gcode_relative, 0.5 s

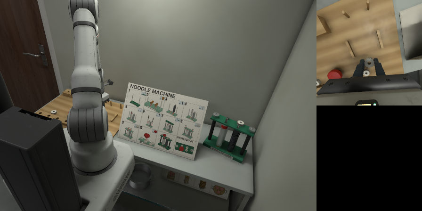R 447 228 84, 1 0 -100, -24 -97 0, 29. Base. Camera -367 -355 814, 78 24 -57, 33 -94 6

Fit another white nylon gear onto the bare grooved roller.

G91 G1 X4.1 Y-70.1 Z116.3 A0.0 B0.0 C0.0 S1.4
